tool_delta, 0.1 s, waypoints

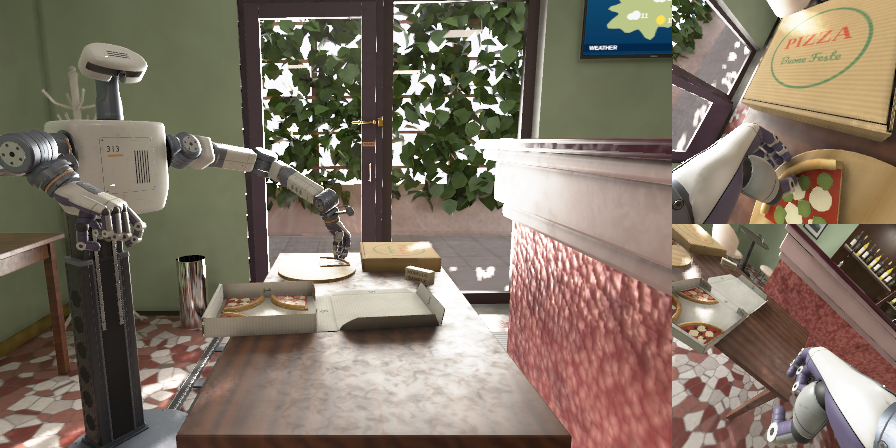R -415 199 825, 8 100 1, 99 -8 8, 28, tips 16 17 107, 16 77 108, 6 44 74, -9 40 66, -21 39 60. L 8 430 1668, -15 97 -18, -61 -23 -76, 21, tips 15 -29 124, 21 -64 125, 4 -67 125, -12 -66 121, -27 -68 110. Base. Camera 1282, 0 18 98, 100 1 0

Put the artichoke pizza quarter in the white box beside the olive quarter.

R500500500500500500501t500499499i500500500m500500500r500500500l500500500 L501486499501500500495t500495499i500503500m499501500r500501500l500501500 B500500500
